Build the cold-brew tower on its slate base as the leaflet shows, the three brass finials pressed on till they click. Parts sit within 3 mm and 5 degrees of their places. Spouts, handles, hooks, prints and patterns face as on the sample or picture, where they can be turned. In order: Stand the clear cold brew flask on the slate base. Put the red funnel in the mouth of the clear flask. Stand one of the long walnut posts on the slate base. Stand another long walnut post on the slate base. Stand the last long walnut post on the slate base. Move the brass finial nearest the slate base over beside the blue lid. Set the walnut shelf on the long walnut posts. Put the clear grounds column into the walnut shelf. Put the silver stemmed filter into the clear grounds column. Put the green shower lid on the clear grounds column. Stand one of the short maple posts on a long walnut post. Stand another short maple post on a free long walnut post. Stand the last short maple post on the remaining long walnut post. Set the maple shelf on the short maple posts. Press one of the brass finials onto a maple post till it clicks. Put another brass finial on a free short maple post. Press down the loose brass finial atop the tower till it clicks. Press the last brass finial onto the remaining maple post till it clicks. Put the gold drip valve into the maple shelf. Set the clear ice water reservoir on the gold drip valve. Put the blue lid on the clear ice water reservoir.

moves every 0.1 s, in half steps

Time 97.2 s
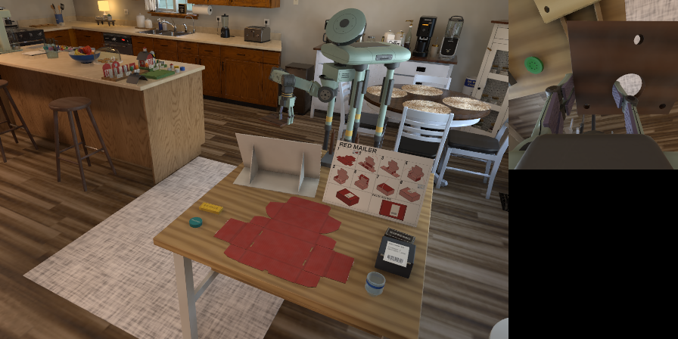C527 R550678768500600499427501568060e540633856

R463436548502524501500
R467448541502520501500
R474462531502512501500
R481474522
R493488510
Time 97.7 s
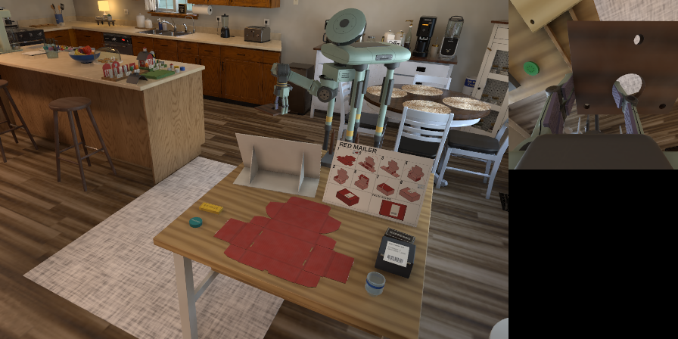C527 R543667777500600500435500576060e545628865

R497496501
hold
hold
B500501501
B498504504
B494509510
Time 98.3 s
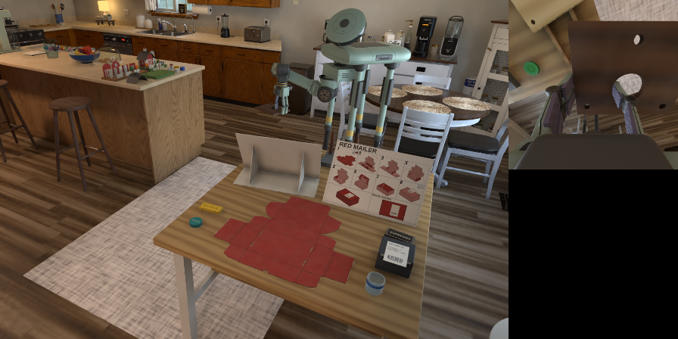C527 R543667776500600500435500576060e545628864

B489515517
R503498499 B484522524
B481527529
B478531534
B475535539
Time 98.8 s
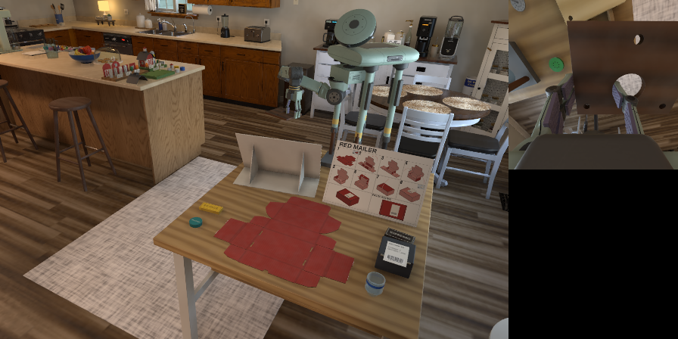C527 R563667755500600500428500569060e556628842

B473538541
B472539542
B471539543
B472538543
B473537542
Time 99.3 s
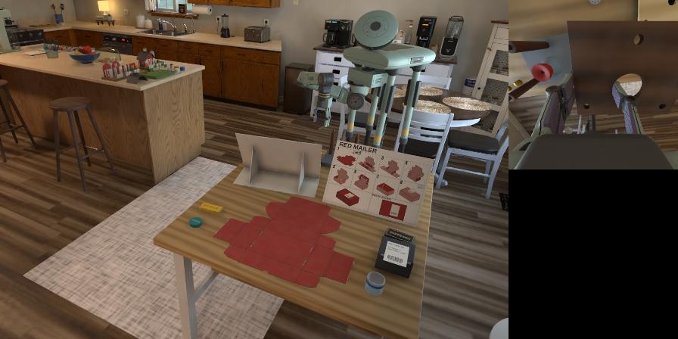C527 R602667723500600500418500557060e581627809

B474535540
B477532536
B480527530
B484522524
B489516518
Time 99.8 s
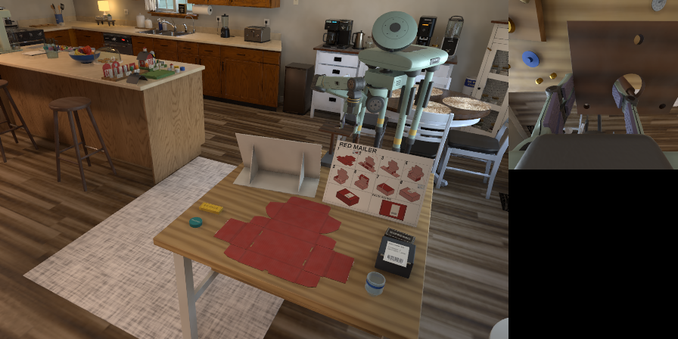C527 R635667703499600500411500546060e603627785

B493511512
hold
hold
hold
hold
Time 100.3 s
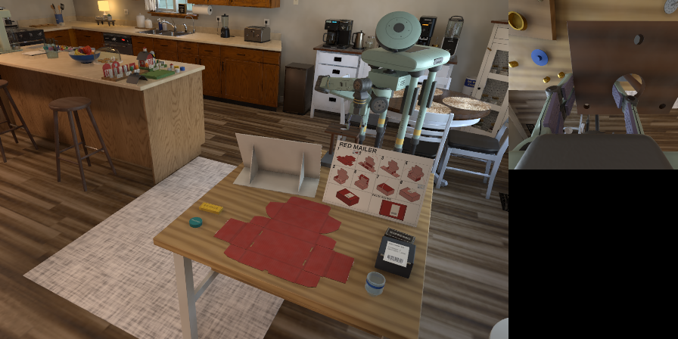C527 R640667701500600500410500544060e607628782

hold
R503502504
R504508505
R503514504500502500500
R502516501
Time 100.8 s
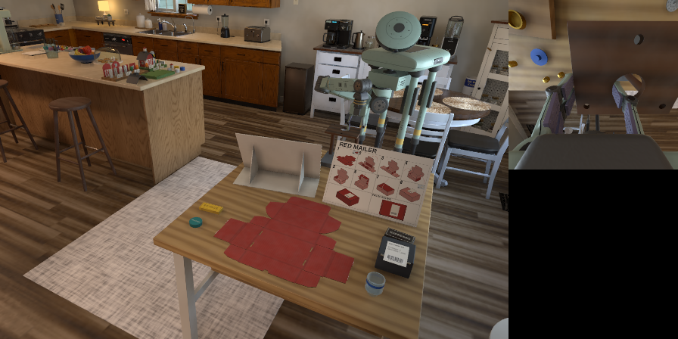C527 R641669701500600500411500545060e607628782

R500512500
R500506500
R500502500
hold
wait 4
R500500500
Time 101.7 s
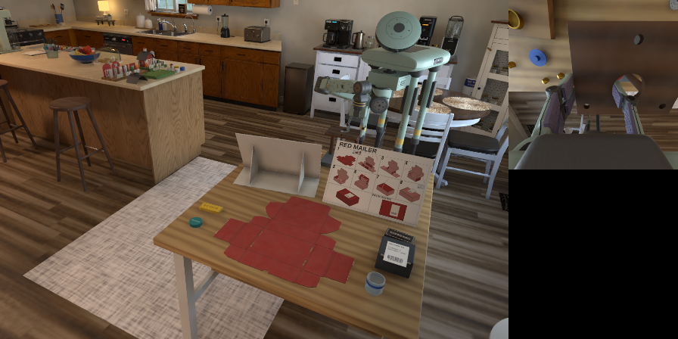C527 R641671701500600500411500545060e606629782

R502504501
R502506501
R502508501
R502508501
R500508500
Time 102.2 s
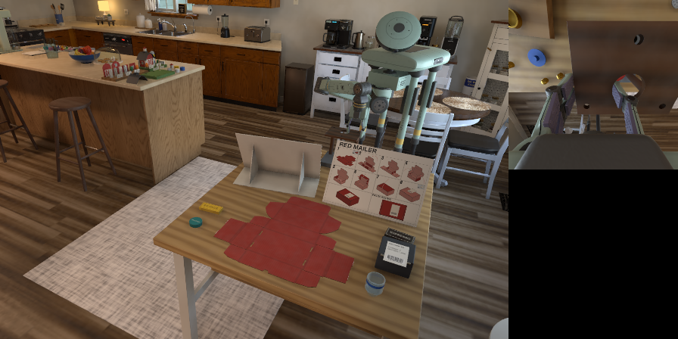C527 R641672701500600500411500545060e606630783

R500508500
R500510500
R500510500
R500510500
R500508500
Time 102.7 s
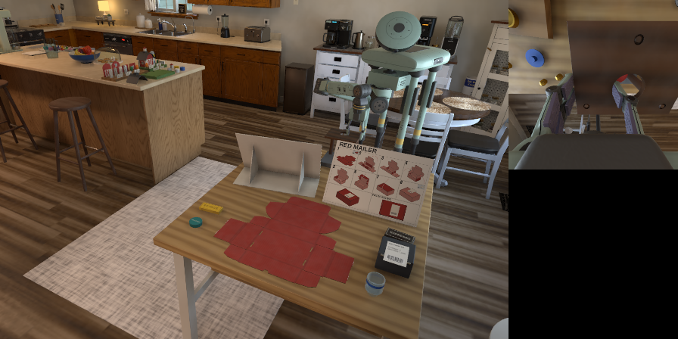C527 R641675701500600500411500545060e606632783

R500508500
R500510500
R500510500
R500508500
R500508500
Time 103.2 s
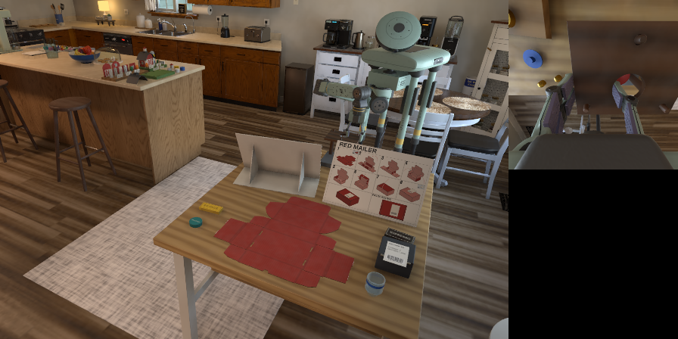C527 R641678701500600500411500545060e605633783

R502508501
R500500500
hold
hold
hold
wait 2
